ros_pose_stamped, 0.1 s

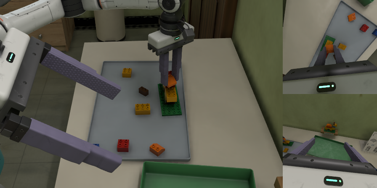R 458 -74 439, 78 14 -61, 17 -98 0, 128. L 518 439 128, 0 0 -100, -75 -67 0, 30. Base. Camera 551 -408 774, -11 76 -64, 99 12 -3
right_pose: {position: {x: 0.4581, y: -0.0742, z: 0.4393}, orientation: {x: -0.895, y: -0.079, z: -0.437, w: 0.038}}
right_gripper: {position: 0.1280}
left_pose: {position: {x: 0.5182, y: 0.4391, z: 0.1275}, orientation: {x: 0.913, y: -0.408, z: 0.000, w: 0.002}}
left_gripper: {position: 0.0304}
base: {forward: 0.0000, left: 0.0000, turn_left: 0.000}

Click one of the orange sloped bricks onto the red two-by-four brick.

right_pose: {position: {x: 0.4583, y: -0.0744, z: 0.4393}, orientation: {x: -0.895, y: -0.079, z: -0.437, w: 0.038}}
left_pose: {position: {x: 0.5171, y: 0.4637, z: 0.1324}, orientation: {x: 0.839, y: -0.545, z: -0.001, w: 0.000}}
left_gripper: {position: 0.0214}
base: {forward: -0.0001, left: 0.0000, turn_left: 0.000}
